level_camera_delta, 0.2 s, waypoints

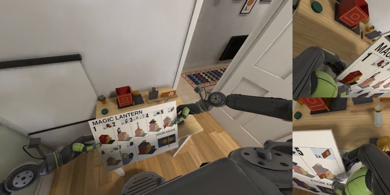R 160 466 282, -64 56 -53, -26 50 83, 15, tips 15 32 124, 24 61 125, 7 62 125, -10 41 58, -22 41 53. L -210 468 166, 97 20 17, 25 -49 -84, 15, tips 16 -31 124, 25 -62 125, 9 -61 124, -10 -41 58, -22 -41 52. Base. Head -18 45. Camera 1416, 1 72 70, 100 -1 0

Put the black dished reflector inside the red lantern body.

R501499500500500500502t500499500i499500500m499501501r500500505l501498503 L498500500500500500501t499500500i498499500m498499501r500501505l501502506 B500500500
